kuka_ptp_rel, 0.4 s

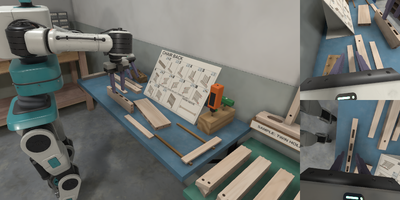R joints 87 22 -102 102 -95 78 -19, 409 -52 88, 0 0 -100, 98 18 0, 45. L joints 60 37 -70 59 -66 61 -76, 593 154 58, 13 -70 -70, -98 -19 0, 44. Torso joints 404. Base. Camera 126 -999 563, 40 78 -49, 89 -45 1

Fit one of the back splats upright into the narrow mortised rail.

L: PTP_REL {A1 -2.46, A2 -3.09, A3 0.56, A4 -6.22, A5 0.70, A6 -0.55, A7 -5.37}
